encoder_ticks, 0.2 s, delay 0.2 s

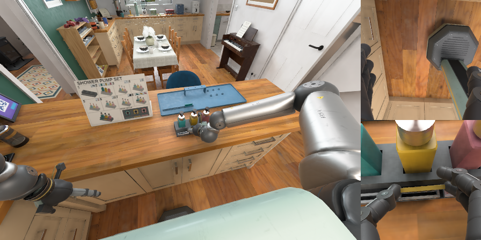R joints 90 47 -121 121 -42 -59 -124, 565 -215 995, 71 -6 -70, -1 -100 7, 58, tips 0 -36 145, 23 30 146, 0 39 147, -23 88 141. L joints 126 85 -135 143 -82 -6 -124, 298 361 1039, 0 0 -100, 0 -100 0, 126, tips 0 76 145, 23 -74 147, 0 -74 147, -23 -74 147. Torso joints 864. Base. Camera 131 -16 1589, 65 -14 -75, -22 -98 0
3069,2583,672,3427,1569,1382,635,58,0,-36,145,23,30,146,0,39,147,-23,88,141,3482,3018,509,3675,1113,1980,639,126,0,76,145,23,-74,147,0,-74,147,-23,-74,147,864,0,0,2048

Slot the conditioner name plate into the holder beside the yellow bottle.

3061,2575,673,3427,1566,1373,643,43,0,-33,144,23,32,146,0,31,146,-23,96,135,3482,3018,509,3675,1113,1980,639,126,0,76,145,23,-74,147,0,-74,147,-23,-74,147,864,0,0,2048
